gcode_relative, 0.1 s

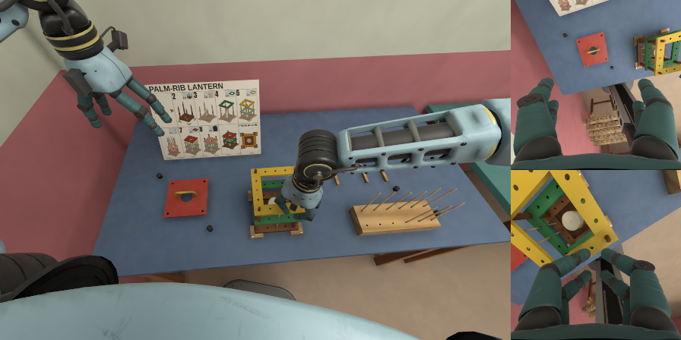R 346 -50 224, -1 1 -100, -34 -94 -1, 13, tips 19 -15 130, 19 15 130, -19 14 131, -19 -14 131. L 382 312 434, 0 0 -100, 0 -100 0, 112, tips 19 66 131, 19 -66 131, -19 -66 131, -19 66 131. Base. Camera 123 15 719, 54 9 -84, 17 -98 0

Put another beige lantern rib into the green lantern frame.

T1 G91 G1 X4.1 Y-22.5 Z-0.4 A0.0 B0.0 C0.0 S13.2
T2 G91 G1 X0.0 Y-0.4 Z0.1
